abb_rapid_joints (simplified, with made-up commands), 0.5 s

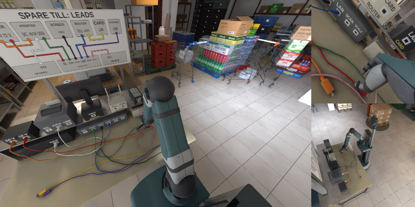R joints 5 31 130 -18 -7, 532 -27 32, 1 -7 -100, 100 2 0, 14, tips 15 26 124, 15 67 125, 6 43 74. Torso joints 657. Base. Head -28 42. Camera 14 134 766, 66 -35 -67, -47 -88 0
MoveAbsJ [4.7,30.8,129.9,-18.2,-7.0], v10, fine, tool0;
g_MoveTo 13.8;
Set_thumb [15.2,26.4,124.3];
Set_index [15.2,66.9,125.4];
Set_middle [6.3,43.4,74.2];
Set_torso [656.9];
Set_base [0.0,0.0,0.0];
Set_head [-28.1,42.0];

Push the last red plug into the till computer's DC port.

MoveAbsJ [4.8,33.1,130.7,-21.3,-7.2], v40, fine, tool0;
g_MoveTo 14.1;
Set_thumb [14.7,26.7,124.1];
Set_index [15.0,67.1,125.4];
Set_middle [6.2,43.3,74.3];
